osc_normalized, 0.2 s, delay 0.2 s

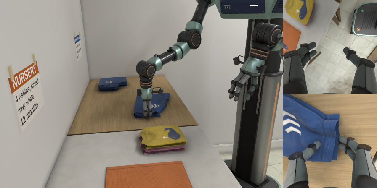R 535 -203 20, -5 -10 -99, 49 86 -11, 47, tips 0 -33 145, 12 31 146, -12 31 147. L 397 220 194, 26 -14 -96, -97 1 -26, 71, tips 0 45 146, 12 -43 146, -12 -44 147. Base. Camera 1173 711 518, -52 -78 -33, -82 57 -4

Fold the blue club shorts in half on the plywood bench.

[-0.004, -0.011, -0.005, 0.000, 0.000, 0.000, 0.51, 0.000, 0.074, -0.019, 0.000, -0.069, -0.017, 0.000, -0.064, -0.012, 0.000, 0.000, 0.000, 0.000, 0.000, 0.000, -0.13, 0.000, 0.000, 0.000, 0.000, 0.000, 0.000, 0.000, 0.000, 0.000, 0.000, 0.000, 0.000]
